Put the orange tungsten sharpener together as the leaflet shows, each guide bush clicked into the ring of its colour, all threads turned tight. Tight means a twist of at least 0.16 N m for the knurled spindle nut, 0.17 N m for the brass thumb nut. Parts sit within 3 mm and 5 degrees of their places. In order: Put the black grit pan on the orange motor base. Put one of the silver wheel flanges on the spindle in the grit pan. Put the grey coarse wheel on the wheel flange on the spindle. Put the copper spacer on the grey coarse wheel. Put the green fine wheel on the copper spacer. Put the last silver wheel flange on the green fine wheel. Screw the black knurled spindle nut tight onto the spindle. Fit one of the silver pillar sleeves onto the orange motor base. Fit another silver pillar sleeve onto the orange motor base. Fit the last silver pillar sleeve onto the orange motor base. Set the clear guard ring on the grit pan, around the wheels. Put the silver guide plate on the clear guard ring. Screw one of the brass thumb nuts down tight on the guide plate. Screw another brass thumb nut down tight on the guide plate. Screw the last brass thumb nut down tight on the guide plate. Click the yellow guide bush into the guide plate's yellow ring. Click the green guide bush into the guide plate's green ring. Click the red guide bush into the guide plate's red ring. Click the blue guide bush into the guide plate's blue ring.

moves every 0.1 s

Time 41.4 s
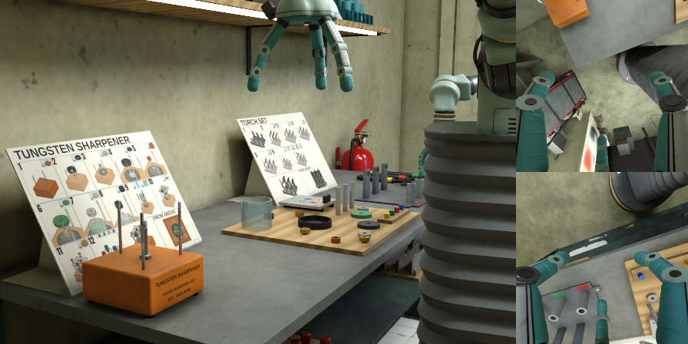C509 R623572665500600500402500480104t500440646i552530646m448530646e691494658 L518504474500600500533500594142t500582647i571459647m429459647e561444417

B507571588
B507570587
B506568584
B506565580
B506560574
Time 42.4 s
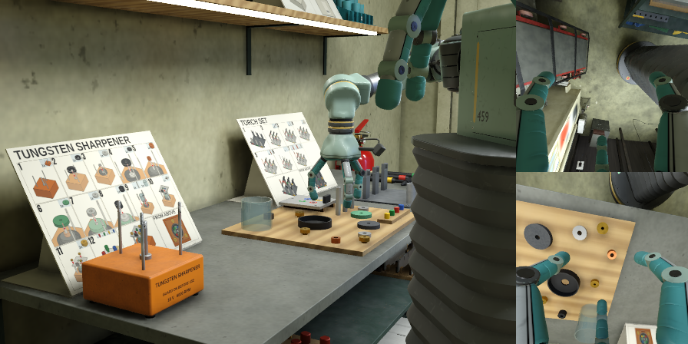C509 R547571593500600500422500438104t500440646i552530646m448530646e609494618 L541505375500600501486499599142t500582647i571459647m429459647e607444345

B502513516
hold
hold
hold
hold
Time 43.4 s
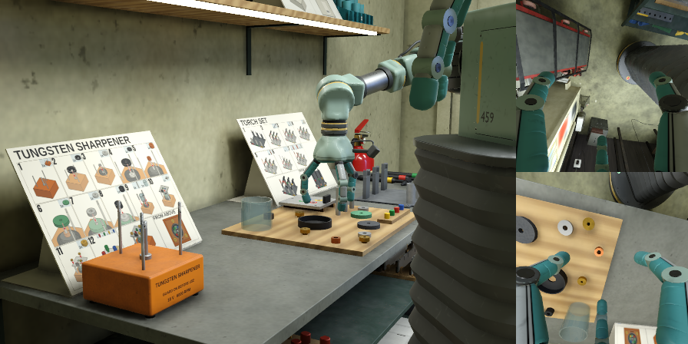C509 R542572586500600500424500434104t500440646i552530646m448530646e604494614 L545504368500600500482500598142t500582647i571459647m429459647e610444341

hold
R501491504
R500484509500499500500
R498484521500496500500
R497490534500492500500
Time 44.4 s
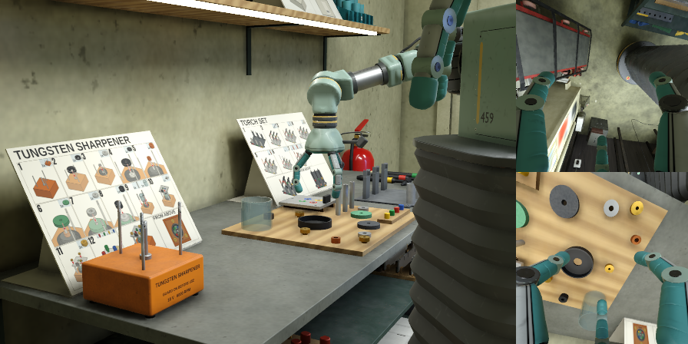C509 R539570612500600499437500422104t500440646i552530646m448530646e607491614 L545504369500600500482500598142t500582647i571459647m429459647e610444341

R495511551501488500500
R497517535
R499520521
R501516509
hold
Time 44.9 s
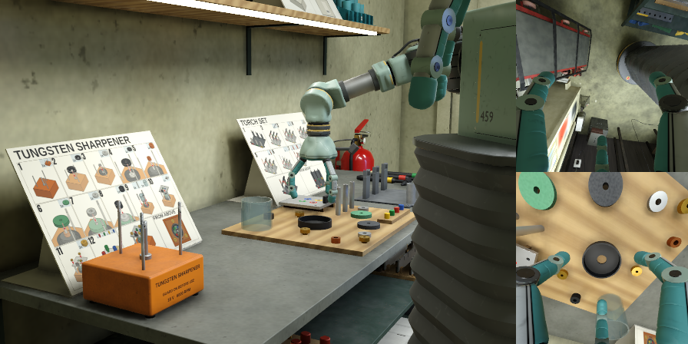C509 R538577627501600500446500416104t500440646i552530646m448530646e602492615 L545504369500600500482500598142t500582647i571459647m429459647e610444341

R501501500500500501500
hold
hold
hold
hold
R499510499
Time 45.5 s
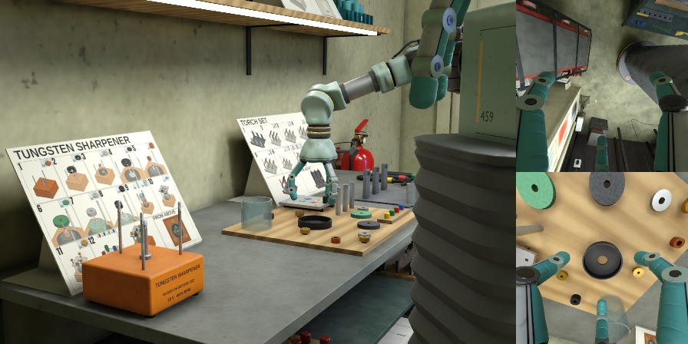C509 R538578627500600500446500416104t500440646i552530646m448530646e602493615 L545504369500600500482500598142t500582647i571459647m429459647e610444341

R498522499
R496535499
R496539499
R498534499
R500525499e488507499
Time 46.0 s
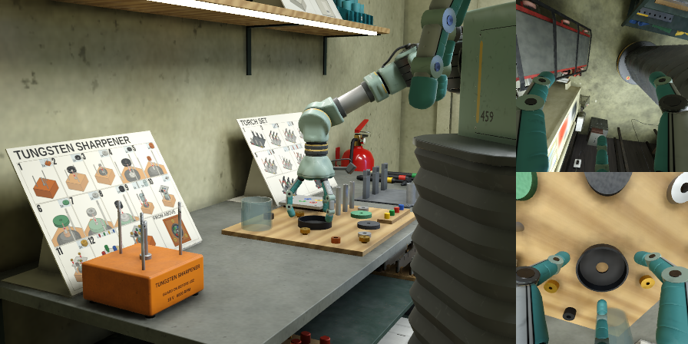C509 R536590627500600500446500416104t500440646i552530646m448530646e596495615 L545504369500600500482500598142t500582647i571459647m429459647e610444341

R501513499e494506499
hold
hold
hold
hold
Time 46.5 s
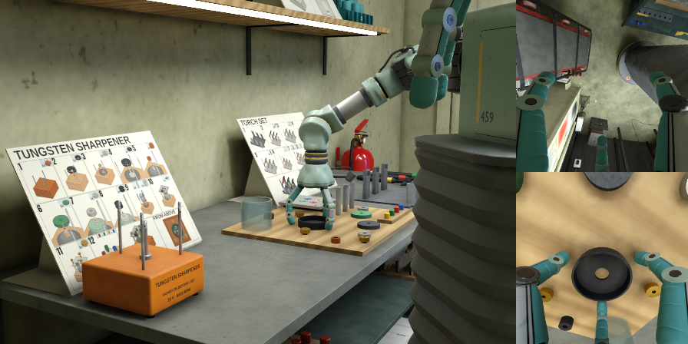C509 R536594627500600500446500416104t500440646i552530646m448530646e594497615 L545504369500600500482500598142t500582647i571459647m429459647e610444341

Rt500505500i496498500m504498500
Rt500513500i489494500m511494500
Ri489494500m511494500
Ri495497500m505497500
Rt500492500i496497500m500499500
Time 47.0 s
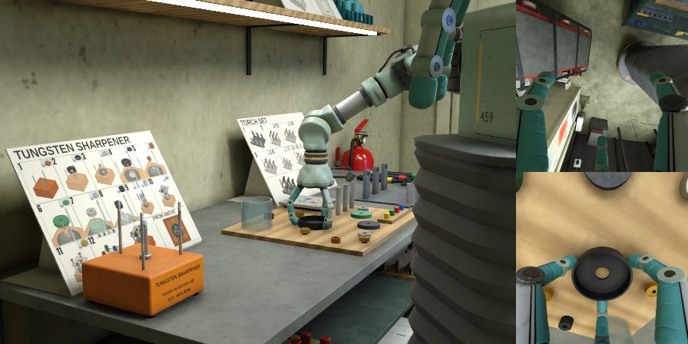C509 R536594627500600500446500416085t500450646i543525646m456526646e594497615 L545504369500600500482500598142t500582647i571459647m429459647e610444341

Rt500498500i492495499m508495499
Rt500506500i484490498m517490498
Rt500516498i479488495m523487495
R502498500
R502493500i480491496m520489496
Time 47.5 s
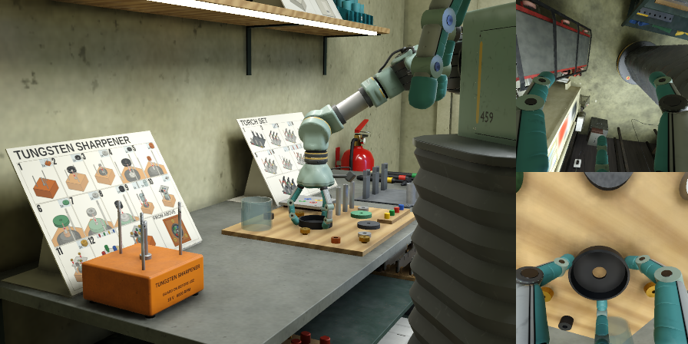C509 R536594627500600500446500416081t500447646i540522646m459524646e594497615 L545504369500600500482500598142t500582647i571459647m429459647e610444341

R501487500
R501483499t500514499m520488496
R501483499
R501487499
hold
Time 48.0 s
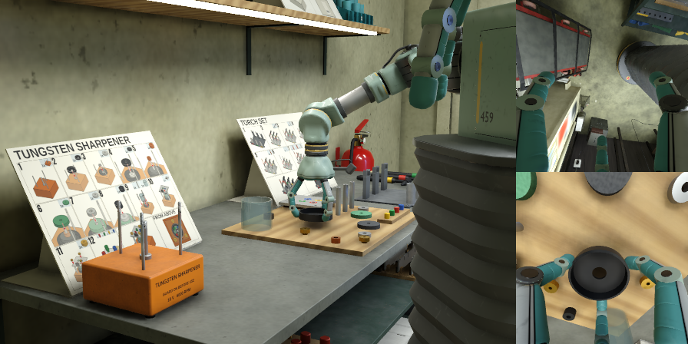C509 R536588627500600500446500416081t500447646i539522646m459523646e597496615 L545504369500600500482500598142t500582647i571459647m429459647e610444341

hold
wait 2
R497492493
R491485485
R480479470
R470477458500499500500
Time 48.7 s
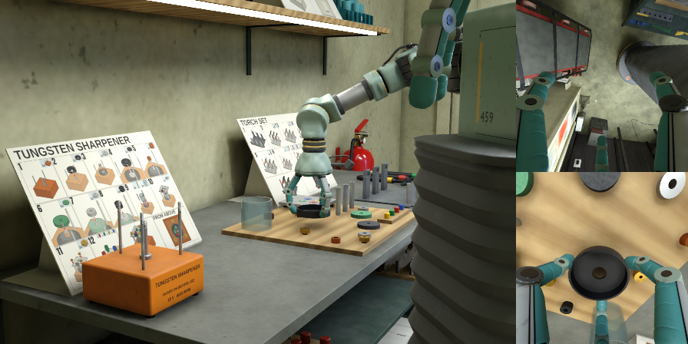C509 R534585623500600500446500416081t500447646i539522646m459523646e596495615 L545504369500600500482500598142t500582647i571459647m429459647e610444341

R463477447
R459478443
R459478441
R459478441
R460477441500499500500
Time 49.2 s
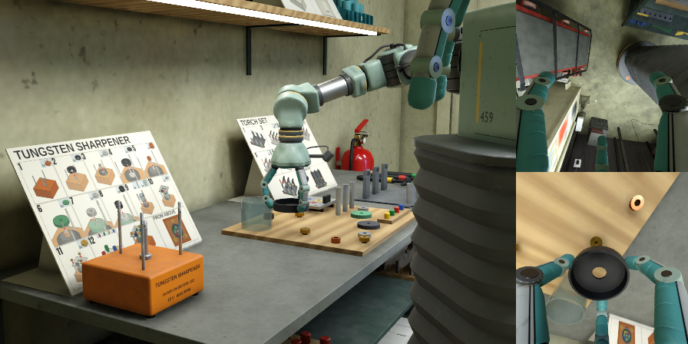C509 R517577601500600500447500415081t500447646i539522646m459523646e583496614 L545504369500600500482500598142t500582647i571459647m429459647e610444341

R460477442
R459477441
R459477442
R458477441e442501480
R459478442e441498475
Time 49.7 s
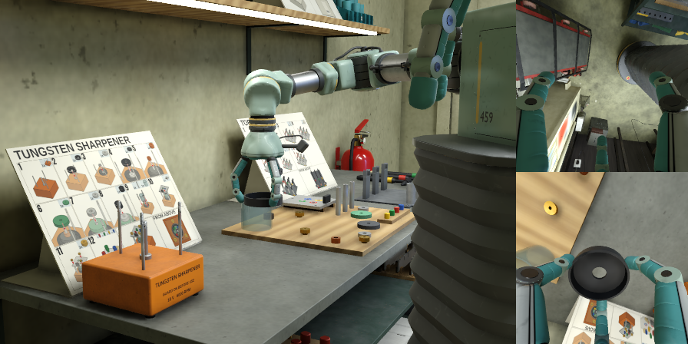C509 R500568578500600500447500415081t500447646i539522646m459523646e563498609 L545504369500600500482500598142t500582647i571459647m429459647e610444341

R459477442500499501500
R459477442
R460477441i481489496
R460478441
R459478441
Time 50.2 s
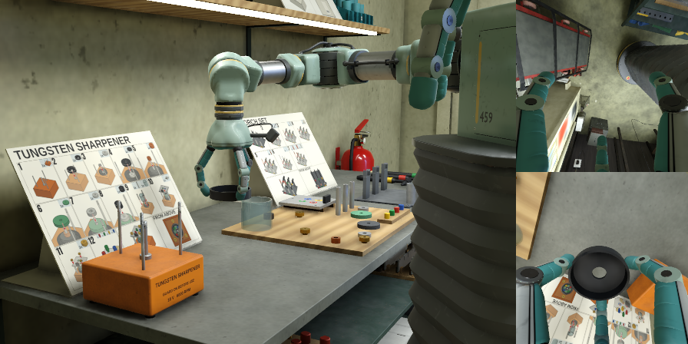C509 R483559554500600500448500415081t500447646i539522646m459523646e540496596 L545504369500600500482500598142t500582647i571459647m429459647e610444341

R459478442500499500500
R459477442
R460477442
R460477442
R460478442
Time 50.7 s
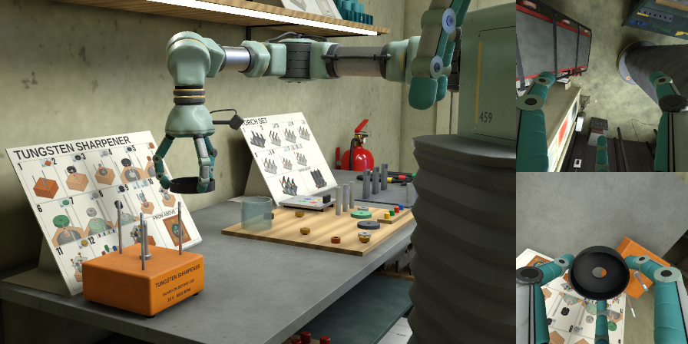C509 R466551531501600500449500414081t500447646i539522646m459523646e520492576 L545504369500600500482500598142t500582647i571459647m429459647e611444341

R460478443
R462480445500499501500
R467487453
R474495463
R484508477
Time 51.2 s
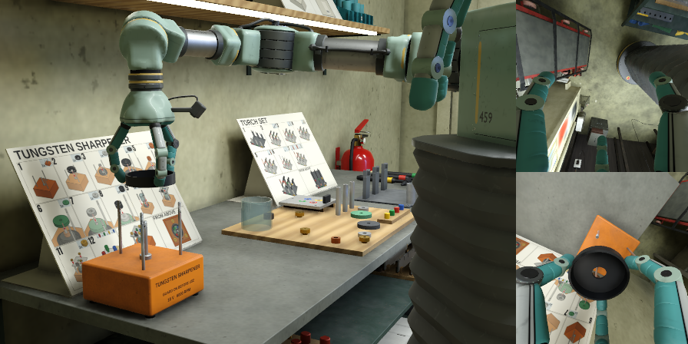C509 R450545509500600500449500414081t500447646i539522646m459523646e508488550 L545504368500600500482500598142t500582647i571459647m429459647e611444341

R492517487
R497516496
R500509500
R501503501
hold
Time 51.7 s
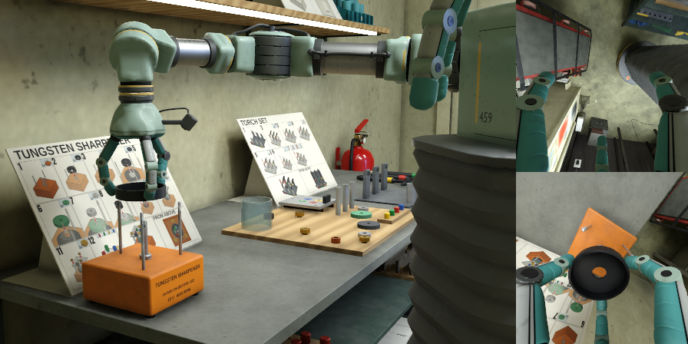C509 R448550506500600500449500414081t500447646i539522646m459523646e507491546 L545504369500600500482500598142t500582647i571459647m429459647e611444341

hold
hold
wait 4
R502498502
hold
R502498502
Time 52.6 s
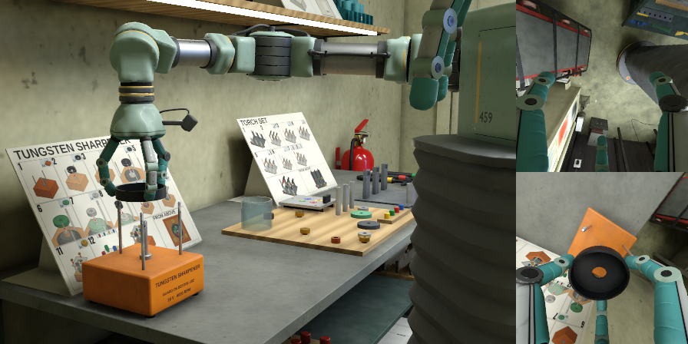C509 R448550506500600500449500414081t500447646i539522646m459523646e507491546 L545504368500600500482500598142t500582647i571459647m429459647e611444341

Ri481490496m520487496
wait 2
R504507501
R506516502
R506529502
R504538502
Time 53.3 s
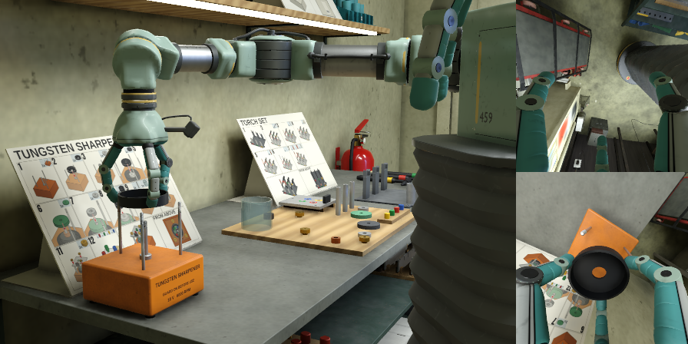C509 R449554506500600500449500414081t500447646i539522646m459523646e507494547 L545504368500600500482500598142t500582647i571459647m429459647e611444341

R502544501
R501545501
R501540500
R502533500
R502521501
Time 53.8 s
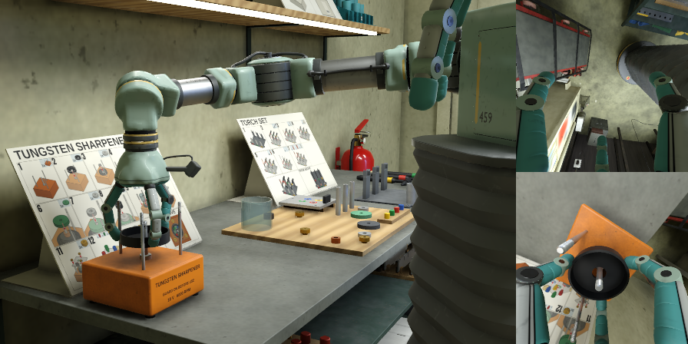C509 R449571506500600500449500414081t500447646i539522646m459523646e507504546 L545504368500600500482500598142t500582647i571459647m429459647e611444341

hold
hold
hold
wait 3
R501500500
R500502500
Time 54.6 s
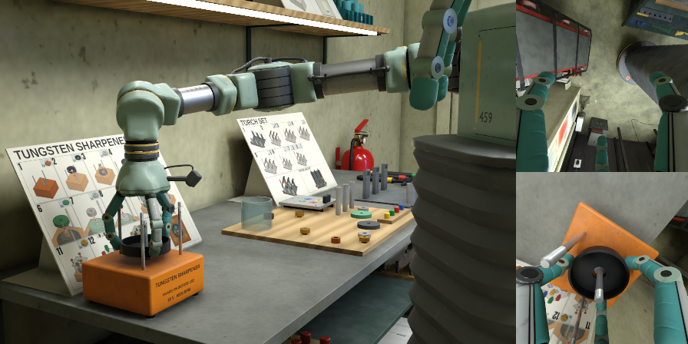C509 R449574506500600500449500414081t500447646i539522646m459523646e507506546 L545504368500600500482500598142t500582647i571459647m429459647e611444341

R500504499
R500505500
R501506500
R501506501
hold
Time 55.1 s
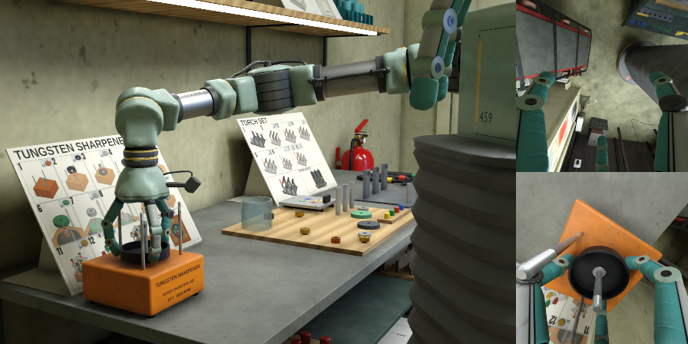C509 R449577506500600500449500414081t500447646i539522646m459523646e507508545 L545504368500600500482500598142t500582647i571459647m429459647e611444341

hold
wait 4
R501500501
R501502501
hold
hold
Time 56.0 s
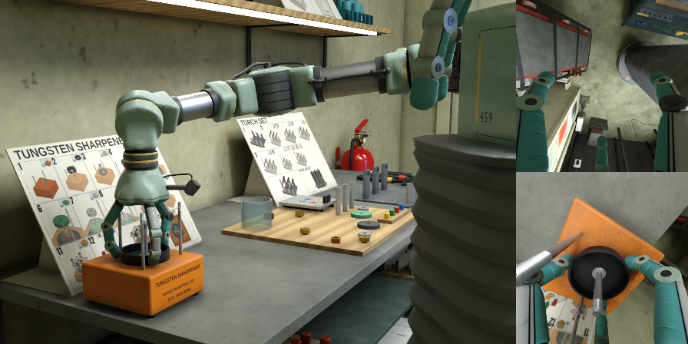C509 R449578506500600500449500414081t500447646i539522646m459523646e507508545 L545504368500600500482500598142t500582647i571459647m429459647e611444341

hold
Rt500508500i491495499m510494499
Rt500499500i500500501m501500500
Rt500498500i501501500m499501500
Rt500497500i502501500m498501500
Rt500497500i503502500m497502500
R502499501t500495500i508505500m493504500
Rt500498500i509506500m495504500
Rt500501500i509506500
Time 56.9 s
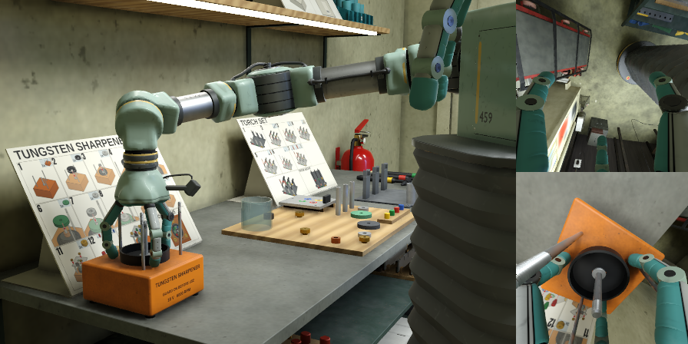C509 R449578506500600500449500414096t500441647i547526647m452527647e507509545 L545504368500600500482500598142t500582647i571459647m429459647e611444341

Ri504503500
Rt500502500i500501500
R501492501i498499500
R501479501
R501461501
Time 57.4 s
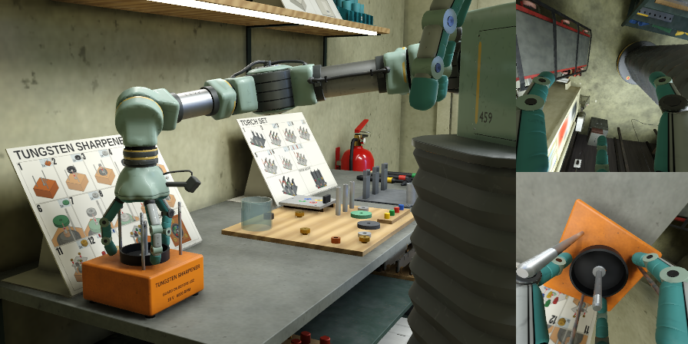C509 R449575506500600500449500414097t500443647i549528647m451528647e507508545 L545504368500600500482500598142t500582647i571459647m429459647e611444341

R501444501
R503434501
R505432503
R510444507t500508500i493496500m507496500
R517462514t500511500i490494500m510494500
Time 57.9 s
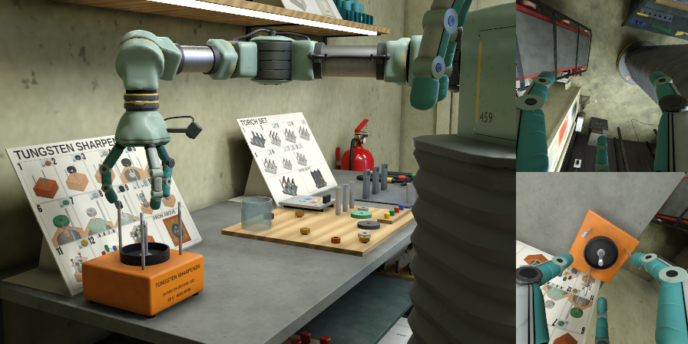C509 R450551507499600500449500414090t500447647i546526647m454526647e507493549 L545504368500600500482500598142t500582647i571459647m429459647e611444341

R527482523t500510500i490494500m510494500
R539496533t500510500i490494500m510494500
R548505541t500511500i490494500m510494500
R555509546t500512500i489494500m511494500
R557511547t500505500i497498500m503498500
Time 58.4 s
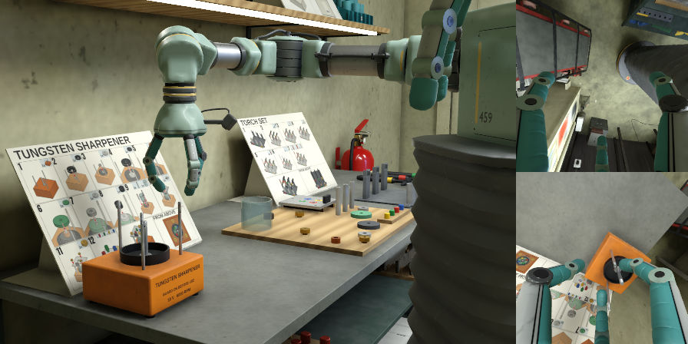C509 R467551521499600500449500414055t500465647i531518647m470517647e516492568 L545504369500600500482500598142t500582647i571459647m429459647e611444341

R558511547500499499500t500505499i493496498m507496498
R558512547t500503500i497498500m503498500
R558512547t500504499i494497499m505497499
R558512547t500510497i488493496m512493496
R558511547t500502500i497499500m502499500e553504546
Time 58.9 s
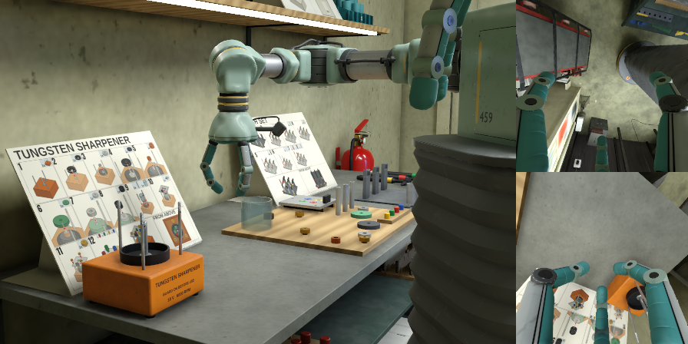C509 R490556540499600500450500413035t500473645i521512644m479512644e534496591 L545504369500600500482500598142t500582647i571459647m429459647e611444341

R558512547t500507499i492495498m508496498e557502543
R558511547t500496502i506503502m494504502
R558511547500499499500m495503502
R557511547
R558512546i503502501
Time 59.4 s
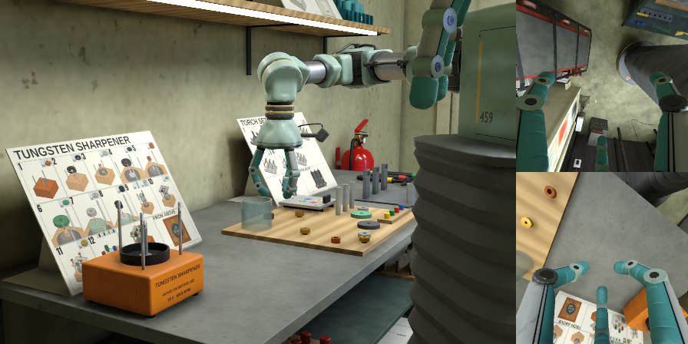C509 R513561559500600500451500413043t500470646i525514646m474515646e560497608 L545504369500600500482500598142t500582647i571459647m429459647e610444341

R557512546
R558511546
R558511547500500500500
R558511547e580495507
R558511546e580495501
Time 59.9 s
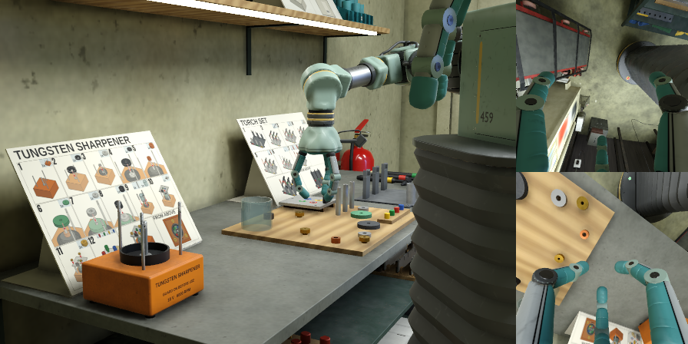C509 R536566578500600500451500413044t500469647i526515647m474515647e592495615 L545504369500600500482500598142t500582647i571459647m429459647e610444341

R558512546500499500500e578496495
R557511546
R555512544
R551514541
R541517532
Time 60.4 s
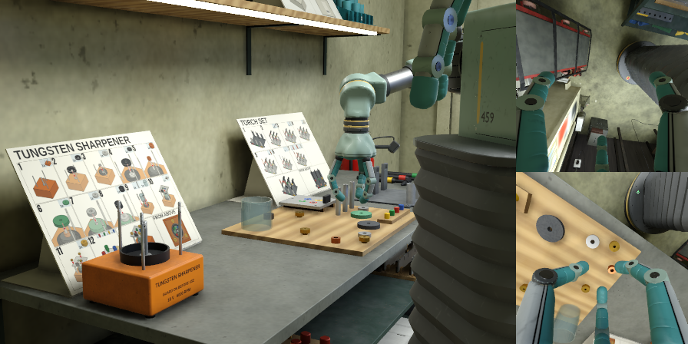C509 R558572596500600500452500412044t500469647i526515647m474515647e622492611 L545504369500600500482500598142t500582647i571459647m429459647e610444341

R528522522
R515520512
R506514505
hold
hold
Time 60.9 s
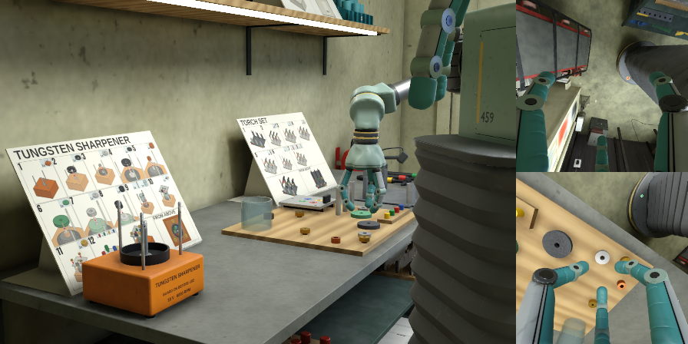C509 R563578601500600500452500412044t500469647i526515647m474515647e627492609 L545504369500600500482500598142t500582647i571459647m429459647e610444341

hold
hold
hold
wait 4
R500499499
hold
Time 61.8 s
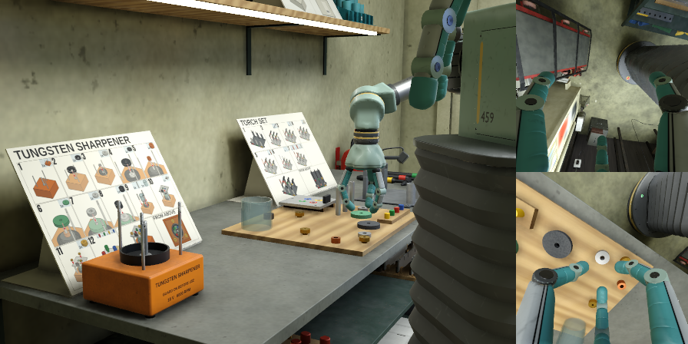C509 R563578600500600500452500412044t500469647i526515647m474515647e627492609 L545504369500600500482500598142t500582647i571459647m429459647e610444341

hold
hold
R502510499e498507501
R503522499e496512502
R504535499e492517503 Le499500500
R503540499e490519503
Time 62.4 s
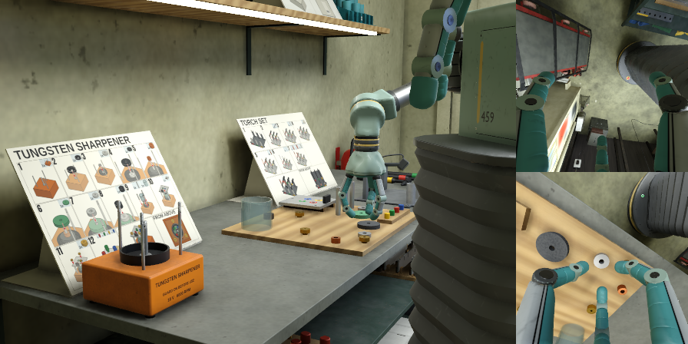C509 R563584600500600500452500412044t500469647i526515647m474515647e626495610 L545504369500600500482500598142t500582647i571459647m429459647e610444341

R503534499
R502525500
hold
R501505500
hold
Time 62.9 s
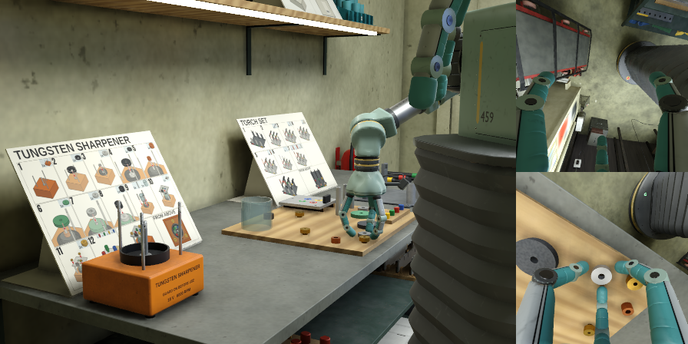C509 R564594600500600500452500412044t500469647i526515647m474515647e624500610 L545504369500600500482500598142t500582647i571459647m429459647e610444341

hold
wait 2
Rt500508500i493496500m507496500
Rt500512500i490494500m510494500
Rt500507500i495497500m505497500
Rt500503499i495497498m506497498
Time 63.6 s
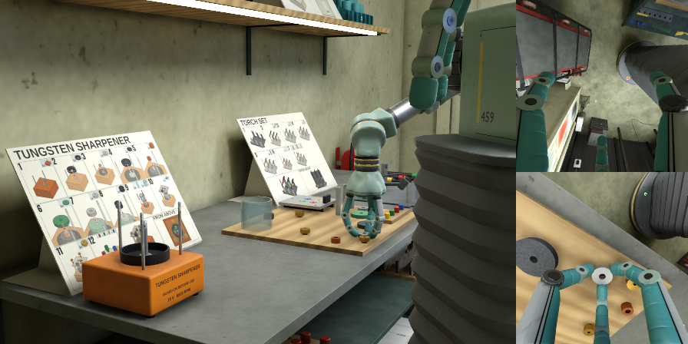C509 R564594600500600500452500412028t500478647i519511647m480511647e624500610 L545504369500600500482500598142t500582647i571459647m429459647e610444341

Rt500506497i491495496m510494496
Rt500510496i487493494m513492494
R501496500i488494495
R501491499i489495495
R501486499
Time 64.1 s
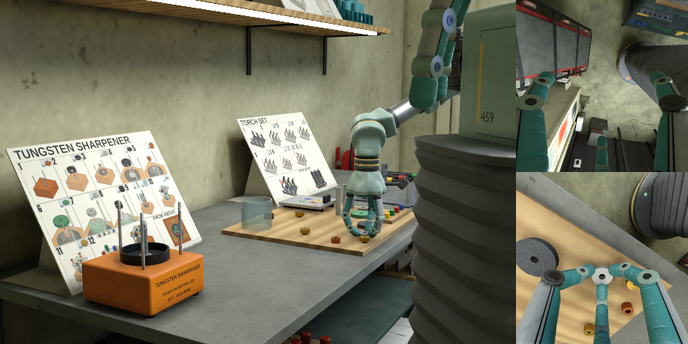C509 R564594600500600500452500412025t500479646i518510646m482510646e624499610 L545504369500600500482500598142t500582647i571459647m429459647e610444341

R501484499
R501486500
hold
hold
hold
